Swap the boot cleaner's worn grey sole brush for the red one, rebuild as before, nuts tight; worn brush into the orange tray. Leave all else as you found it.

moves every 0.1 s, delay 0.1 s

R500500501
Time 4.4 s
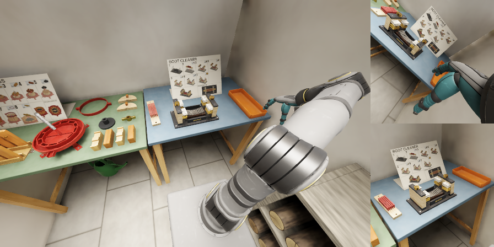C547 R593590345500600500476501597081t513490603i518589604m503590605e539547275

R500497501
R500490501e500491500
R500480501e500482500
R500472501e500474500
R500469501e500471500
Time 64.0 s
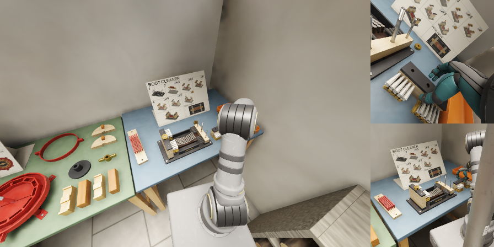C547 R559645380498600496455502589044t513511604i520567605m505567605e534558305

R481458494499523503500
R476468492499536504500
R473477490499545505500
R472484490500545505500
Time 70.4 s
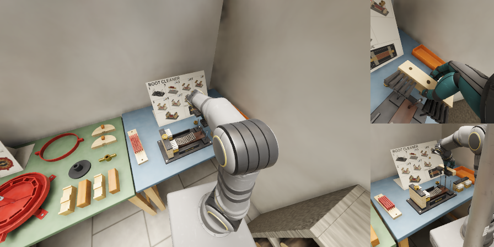C547 R531621377490598518590501543024t513521604i519557605m505557605e525548282

R540530561501500501500
R538537557
R530545545501500501500
R522552532
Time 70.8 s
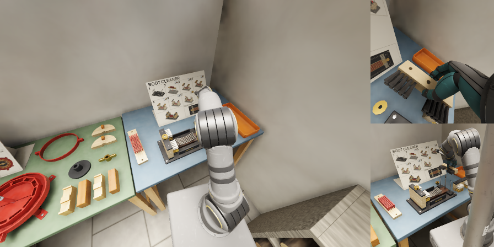C547 R541628393490598518590502543024t513521604i519557605m505557605e518556300

R513557519
R507559509
R503554504
R501545500
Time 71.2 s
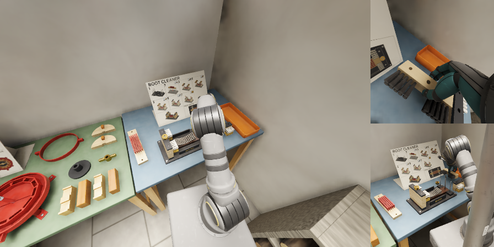C547 R547643403489598518590502543024t513521604i519557605m505557605e516565312

R501533500t504526491
R500523500
R501513500
hold
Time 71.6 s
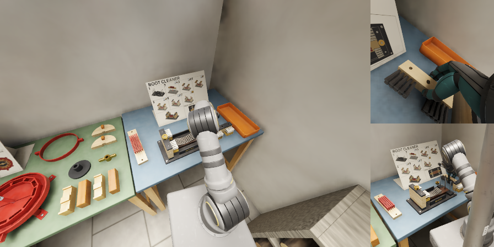C547 R548658403489598519590502543024t514520604i519557605m505557605e514571316

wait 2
R500502500t501520494i499491498m500491497
Rt500507498i500497499m500497499
Rt500499500i500501500m500501500
Rt500499500i500501500m500501500
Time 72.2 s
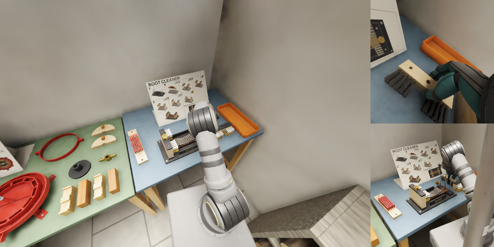C547 R548659404489598519590502543025t514520604i519557605m505557605e514572317

Rt500499500i500502500m500502500
Rt500498500i500502500m500502500
Rt500494500i500506500m500506500
Rt499492500i500508500m500508500
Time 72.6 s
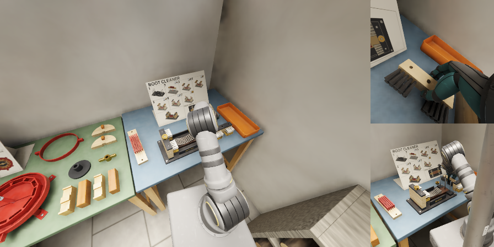C547 R547660403489598519590502543029t514518604i519560605m505559605e514572317

Rt499494500i500506500
Rt499498500
hold
hold
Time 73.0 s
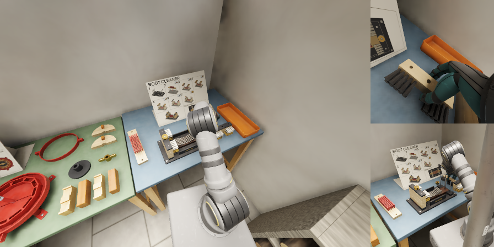C547 R547660403489598519590502543044t513511605i520567605m505567605e514572317

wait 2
R501498500
R501489500
R501477500
R500463500
R499454499
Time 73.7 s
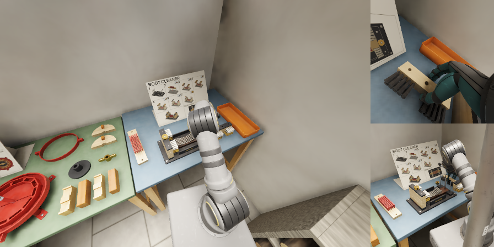C547 R548656403489598519590502543044t513511605i520567605m505567605e514571316

R496449497
R492448493t500499500i500501500m500501500
R481452485498502499500
R469458476497505499500
